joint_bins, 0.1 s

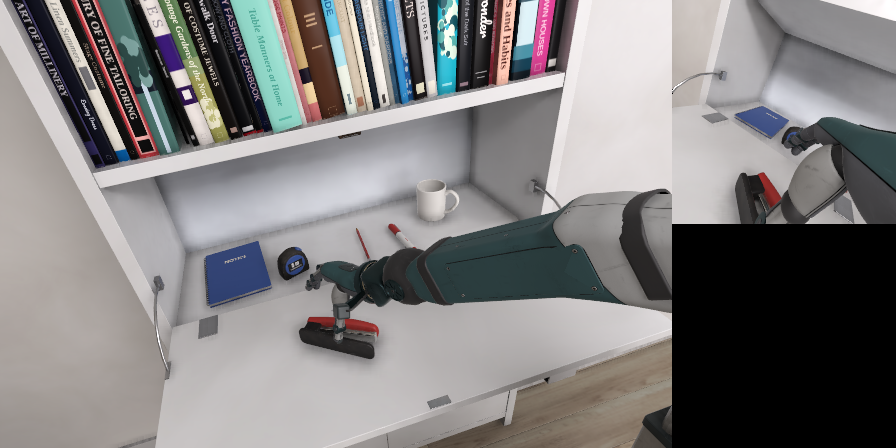R joints 61 -2 126 0 24, 334 -441 82, 38 -19 -90, 15 -95 26, 96, tips 15 -13 123, 21 105 124, 4 107 125. Torso joints 475. Camera 379 73 578, -15 -84 -53, -96 25 -13

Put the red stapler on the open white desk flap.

127 129 126 128 115 255 128 128 128 128 128 128 128 128 128 128
